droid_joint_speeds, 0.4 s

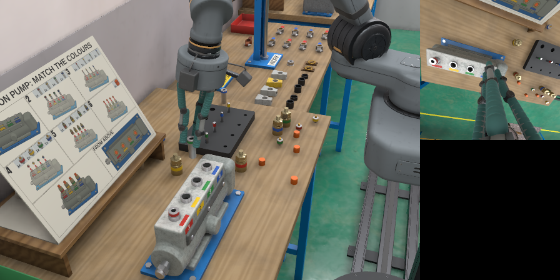R joints 19 -59 22 109 -16 46 -27, 515 186 962, 15 7 -99, 83 -55 9, 21. Torso joints 750. Base. Camera 182 950 1512, 30 -78 -56, -94 -34 -3

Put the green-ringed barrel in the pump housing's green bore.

[-0.22, -0.10, 0.01, -0.02, -0.05, 0.02, 0.28, 0.88, 0.000, 0.000, 0.000, 0.000]
